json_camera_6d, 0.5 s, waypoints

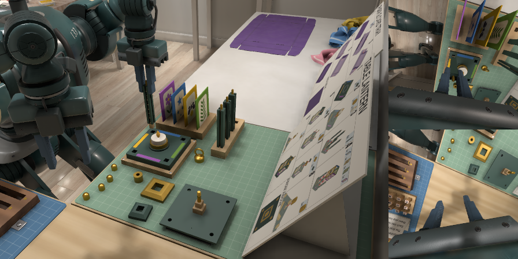R -212 48 574, 4 82 57, 98 -14 14, 45. L -118 -105 849, 3 82 57, 91 21 -36, 15. Base. Camera 563, -3 -82 -57
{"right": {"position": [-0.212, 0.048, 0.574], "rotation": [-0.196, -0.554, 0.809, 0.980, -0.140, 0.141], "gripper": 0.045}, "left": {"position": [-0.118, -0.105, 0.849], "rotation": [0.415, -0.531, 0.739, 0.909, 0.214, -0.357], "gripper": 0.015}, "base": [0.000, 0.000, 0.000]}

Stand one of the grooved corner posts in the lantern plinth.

{"right": {"position": [-0.212, 0.048, 0.574], "rotation": [-0.196, -0.554, 0.809, 0.980, -0.140, 0.141], "gripper": 0.045}, "left": {"position": [-0.117, -0.098, 0.855], "rotation": [0.415, -0.530, 0.739, 0.909, 0.214, -0.357], "gripper": 0.010}, "base": [0.000, 0.000, 0.000]}
